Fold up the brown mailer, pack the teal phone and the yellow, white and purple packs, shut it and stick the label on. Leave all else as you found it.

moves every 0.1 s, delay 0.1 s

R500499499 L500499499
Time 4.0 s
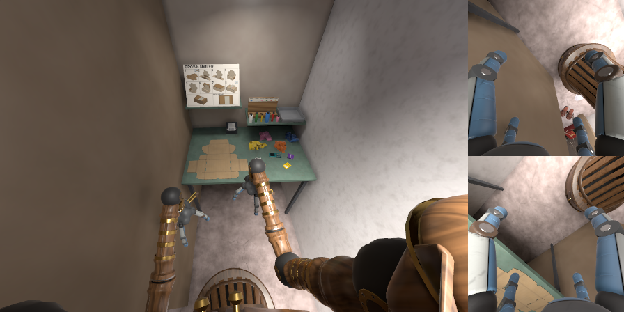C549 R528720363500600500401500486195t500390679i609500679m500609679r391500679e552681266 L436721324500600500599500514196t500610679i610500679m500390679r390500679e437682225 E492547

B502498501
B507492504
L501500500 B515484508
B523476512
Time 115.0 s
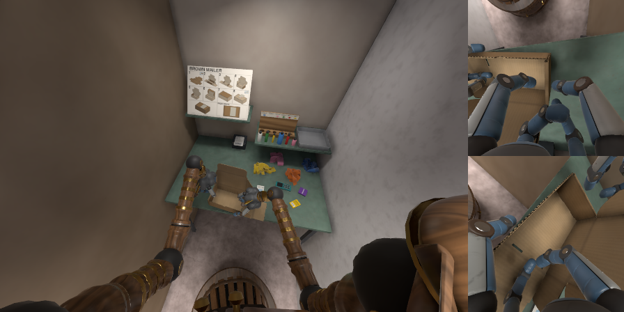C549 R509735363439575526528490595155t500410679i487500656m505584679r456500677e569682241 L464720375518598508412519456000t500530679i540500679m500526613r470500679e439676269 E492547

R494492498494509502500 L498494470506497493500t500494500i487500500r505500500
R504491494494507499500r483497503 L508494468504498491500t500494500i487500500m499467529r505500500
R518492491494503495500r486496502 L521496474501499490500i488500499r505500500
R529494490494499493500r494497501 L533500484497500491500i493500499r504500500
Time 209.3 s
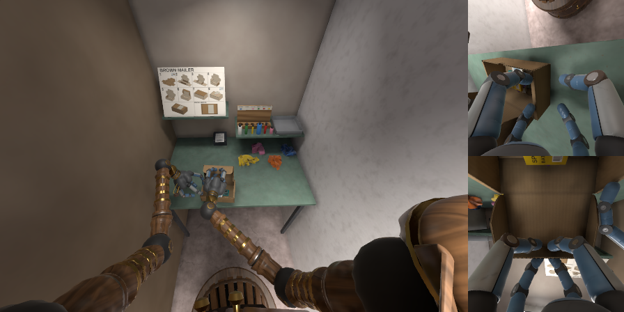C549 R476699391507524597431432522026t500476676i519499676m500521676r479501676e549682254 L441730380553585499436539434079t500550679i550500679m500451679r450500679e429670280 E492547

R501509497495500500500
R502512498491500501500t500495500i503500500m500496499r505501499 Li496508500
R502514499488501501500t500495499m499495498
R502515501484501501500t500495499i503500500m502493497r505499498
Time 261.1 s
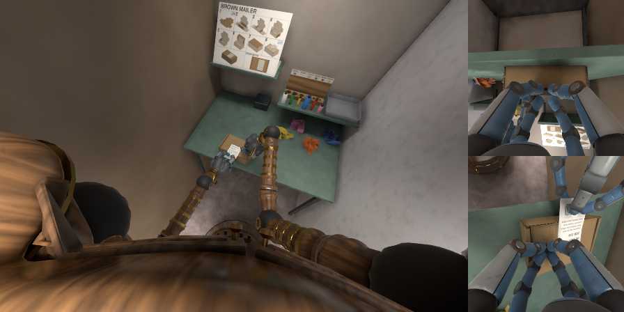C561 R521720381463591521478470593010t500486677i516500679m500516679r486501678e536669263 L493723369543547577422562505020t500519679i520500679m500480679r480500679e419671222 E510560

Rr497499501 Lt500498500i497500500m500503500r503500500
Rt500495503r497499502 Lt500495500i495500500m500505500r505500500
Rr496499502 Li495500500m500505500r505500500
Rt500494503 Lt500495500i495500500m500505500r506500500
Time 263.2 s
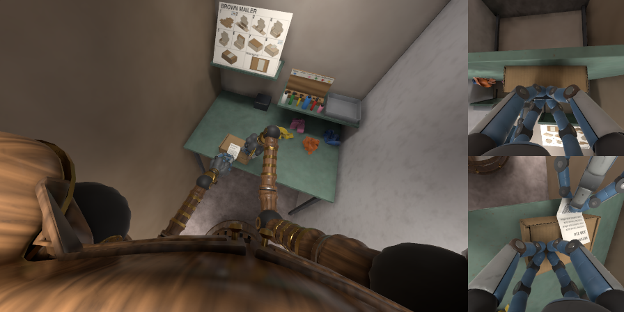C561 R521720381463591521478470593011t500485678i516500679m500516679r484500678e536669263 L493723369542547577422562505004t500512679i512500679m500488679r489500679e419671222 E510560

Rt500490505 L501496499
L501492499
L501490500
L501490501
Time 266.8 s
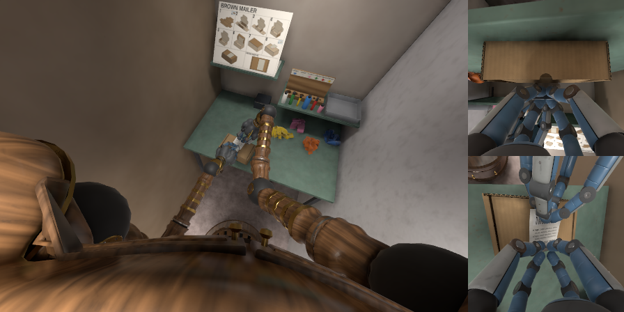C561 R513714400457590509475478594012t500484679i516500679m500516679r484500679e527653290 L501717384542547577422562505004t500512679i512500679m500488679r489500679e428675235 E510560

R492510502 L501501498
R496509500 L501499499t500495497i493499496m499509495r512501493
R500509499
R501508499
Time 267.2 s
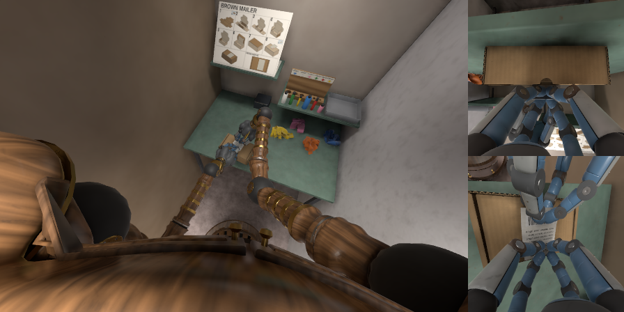C561 R510718402457590509475478594012t500484679i516500679m500516679r484500679e527652291 L501718383543547577422562505004t500512679i512500679m500488679r489500679e428675234 E510560

R501508499
R501507499
Rr497499502
Rt500496502 Lt500494497i491499495m500511494r513501492
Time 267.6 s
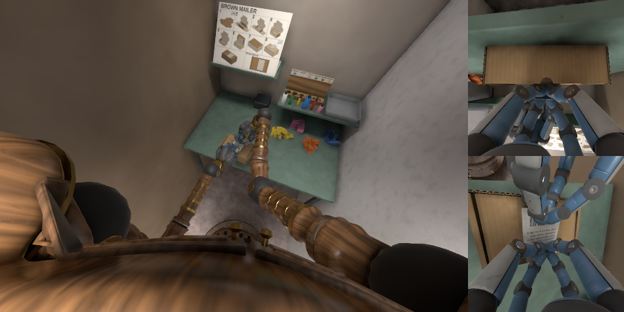C561 R510720402457590510475478594009t500487677i516500679m500516679r487501677e527653292 L501718384542547577422562505004t500512679i512500679m500489679r489500679e428675235 E510560

Rr496498503 Li492499496m500509495r512501493
Rt500495503r495498503 Lt500495497i493499496m500498500r498500500
Rt500495503r494498503
Rt500494503 Lm500498500r498500500
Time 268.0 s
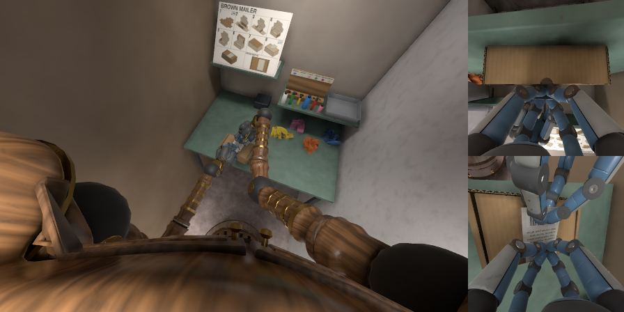C561 R510720402457590510475478594010t500487677i516500679m500516679r487501677e527652292 L501718384542547577422562505005t500512679i512499679m500487679r488500679e428675235 E510560

Rr493498504 Lt500496498m500498500r498501500
Rt500493503r492497504 Lm501498500r498502500
Lm501498500r498503500
Rt500493504r491498504 Li496500498m502498500r498503500
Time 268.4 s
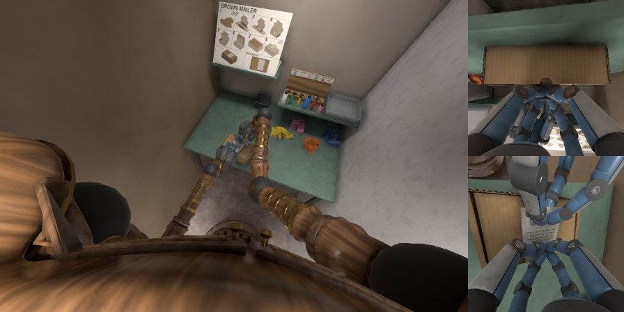C561 R510720402457590510475478594010t500486678i516500679m500516679r487500677e527652292 L501718384542547577422562505006t500510678i511498679m500485679r485500679e428675235 E510560

hold
Rt500493504r490498505
Rr490498505 Lm499498500r498499500
Rt500492504r489498505 Lm499498500r498497500
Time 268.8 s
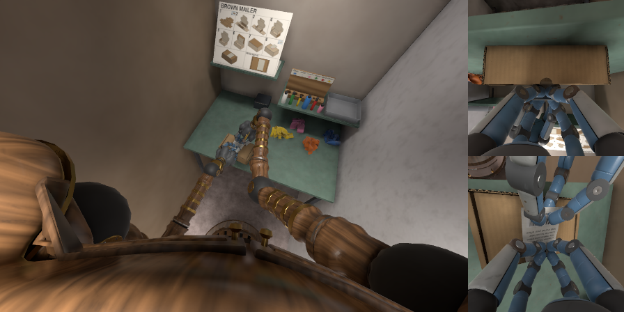C561 R510719402457590510475478594011t500486678i516500679m500516679r487500678e527652292 L501718384542547577422562505008t500510678i511498679m501483679r483501679e428675235 E510560

Rr488498505 Lm499498500r498497500
Lm500498500r498499500
Rt500491505r487498506 Lm500493500r493501500
L500499497m500493500r493501500
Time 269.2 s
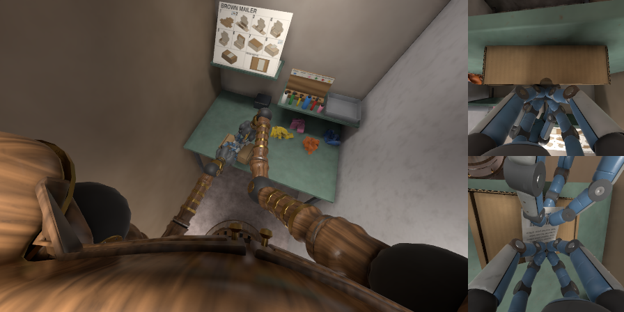C561 R510719402457590510475478594011t500486678i516500679m500516679r487500678e527652292 L501718384542547577422562505010t500510678i511498679m500480679r481499679e428675235 E510560

Rr487499506 L499499496m500493500r493501500
Rr487499506 L497499494m500493500r493500500
Rt500491504r486500506 L496499491m500493500r493500500
L494498489
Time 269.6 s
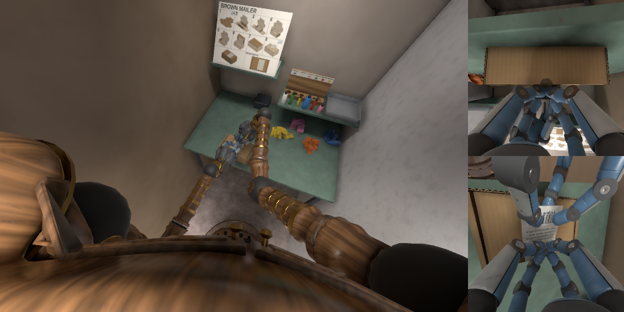C561 R510719402457590509475478594012t500484679i516500679m500516679r485499678e527652292 L501719383543547577422562505020t500511678i511498679m500472679r472500679e428675234 E510560

L493498487
L492499486
R503509499501500499500t500494503r487501506 L491499484
Rr487502506e499499500 L492498483
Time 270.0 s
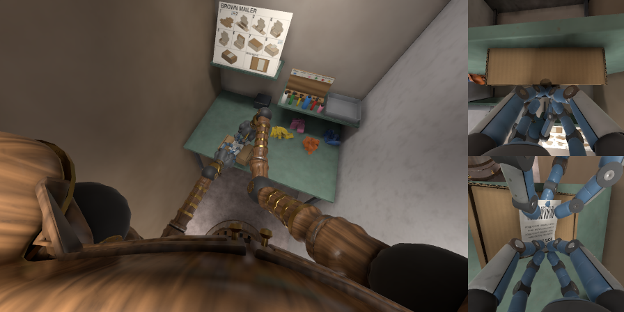C561 R510719402457590509475478594014t500482680i516500679m500516679r484499679e527652292 L499719379542547577422562505022t500510678i512497680m500468679r468500679e426674231 E510560

Rt500495503 L493497486
R502509499 L495496489
L495496490
Rt500495502 L498497494
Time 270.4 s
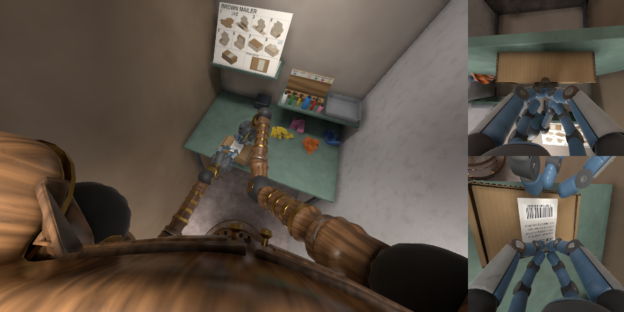C561 R510719403457590509475478594013t500483680i516500679m500516679r484500679e527652293 L495717373542547577422562505022t500509677i511497679m500468679r468500679e422673226 E510560

L500499497
L501500499
Rr486501506
hold
Rt500496502r486502506
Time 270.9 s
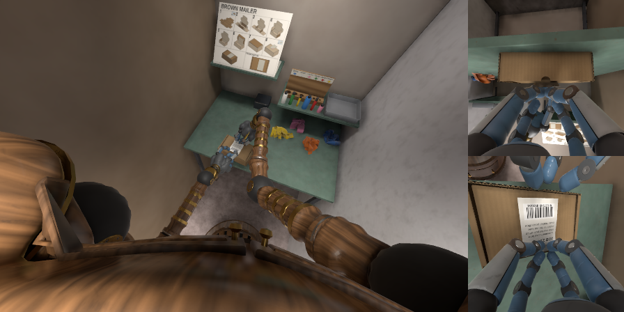C561 R510719403457590509475478594013t500483679i516500679m500516679r485500678e526652293 L495717372543547577422562505022t500509677i511497679m500468679r468500679e421672224 E510560

L501500500
hold
Rr485502506
hold
Rt500496502
hold
R502505499t500496502 L497495499499499500500t500515502i513503500m500508500r508500500
R502499499 L489485497498498501500t500523503i519503500m500503500r502500500
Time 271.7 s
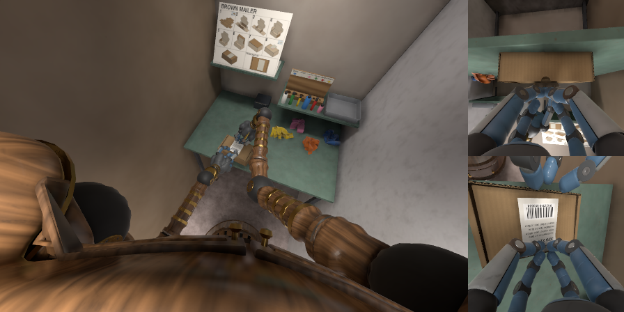C561 R510719403457590509475478594012t500484679i516500679m500516679r485500678e526652293 L495717372543547577422562505022t500509677i511497679m500468679r468500679e421672224 E510560

R501493499501499500500r484502507 L480479501496498503500t500523502i523502501m500496500r495500500
R501489499501498500500t500499500r486501506 L473476509493499504500t500518500i520501501m500488500r488500500
R500487497t500503499r492500503 L468475516490499505500m500490500r490500500
R498486495t500504498r508499497 L467476520489500505500
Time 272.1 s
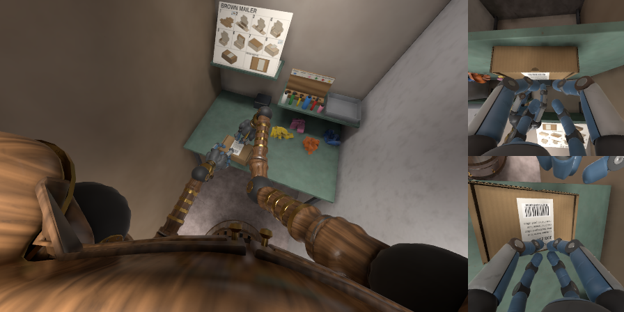C561 R510717402457590509473478594016t500480681i516500679m500516679r472502684e526652292 L486709373539553575420560499049t500535679i533500679m500466679r466500679e420672223 E510560

R495489490501500500500r513499495 L465477522489500506500
R493494484502500499500r512499495 L463478524490500506500
R492497480502501499500 L462478526490500505500
R491497479502501499500 L461478527489500505500
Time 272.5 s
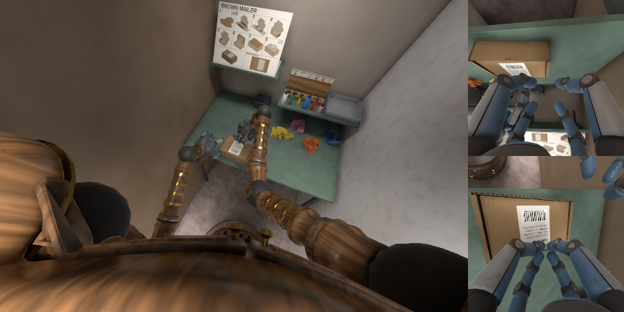C562 R508712398458590511473476593012t500484679i516500679m500516679r481501680e525655287 L470700382534568566415552490060t500540679i540500679m500461679r460500679e426675236 E510560

R493498484 L470483520491500505500
L487492509
hold
hold
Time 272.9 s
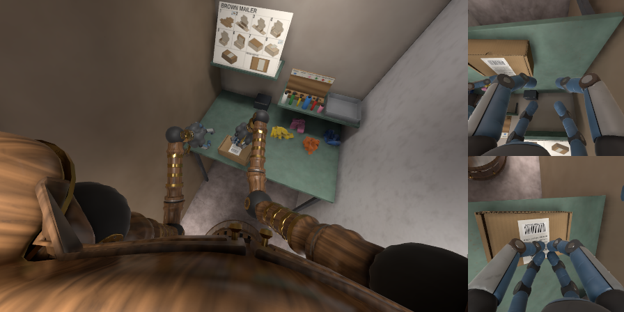C562 R505712392460591513474475593012t500484679i516500679m500516679r484500679e524659279 L458694390530576557413546485060t500540679i540500679m500461679r460500679e437677253 E510560

hold
R501499498
R501501498
R500509497501501500500
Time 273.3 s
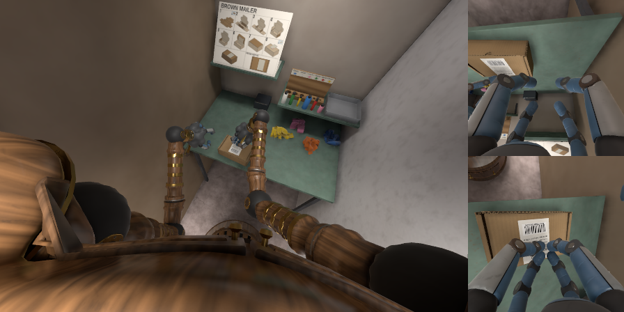C561 R505711392459590513473475593012t500484679i516500679m500516679r484500679e524659279 L458694391530577557412546485060t500540679i540500679m500461679r460500679e437677253 E510560

R499517497501502500500e499503494
R499518497501502500500
R499514497
R501511498
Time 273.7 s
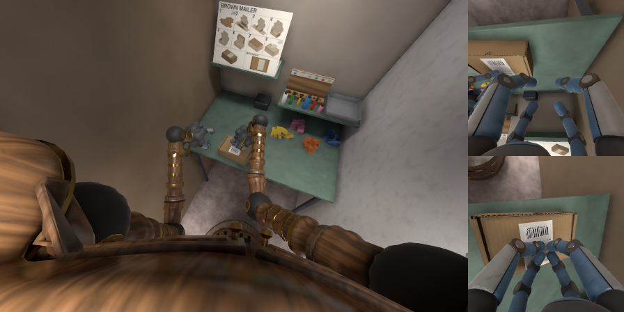C561 R505718391460590514475474593012t500484679i516500679m500516679r484500679e524660277 L458693391530577557412546485060t500540679i540500679m500461679r460500679e437677253 E510560

R501509499
R501508499
R501506499t500497502r497498502
R501499499t500496503r496498502
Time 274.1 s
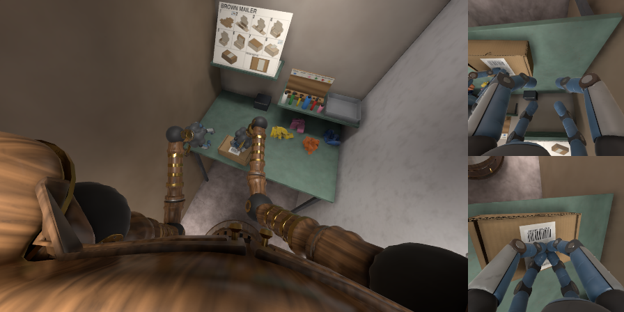C561 R505720392460590515476474593009t500488677i516500679m500516679r487502677e525660277 L458693391530576557412546485060t500540679i540500679m500461679r460500679e437678254 E510560

R501492499t500495503r495497502
R500487498t500495503r495498502
R499484496501500500500t500499500r499500501
R496487489503501499500t500501499r501501500
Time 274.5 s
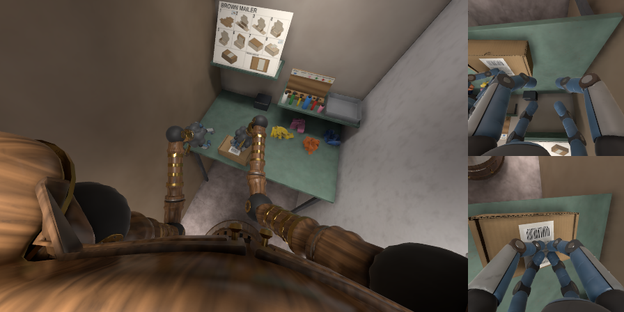C562 R505717391460590515476474594013t500483680i516500679m500516679r483499679e525660276 L458694391530577557412546485060t500540679i540500679m500461679r460500679e437677253 E510560

R492493482504502498500
R489497479505503497500
R490498480505503497500
R495499487e502506485
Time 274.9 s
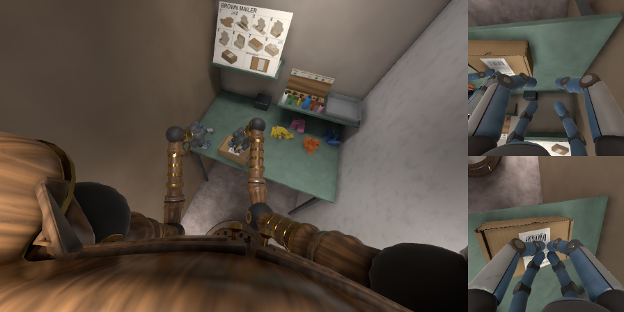C561 R501714385463591521478470593012t500484679i516500679m500516679r483500679e526665267 L458693391530577557412546485060t500540679i540500679m500461679r460500679e437677253 E510560

hold
hold
hold
R500507499
